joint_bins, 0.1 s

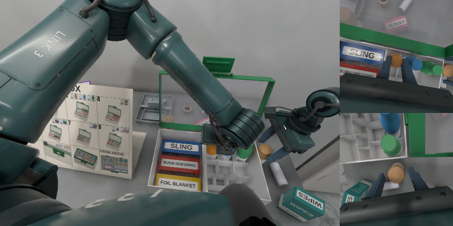R joints 96 40 -117 95 -74 60 -64, 463 -160 99, -8 22 -97, 93 36 0, 58. L joints 107 2 -122 110 -109 70 -53, 416 -3 128, 44 12 -89, 25 -97 0, 25. Torso joints 426. Base. Head 21 47. Camera 104 29 554, 64 24 -73, 36 -93 0

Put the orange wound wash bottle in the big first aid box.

128 128 128 128 128 128 128 123 128 128 128 128 128 128 128 81 128 128 128 128 128 128
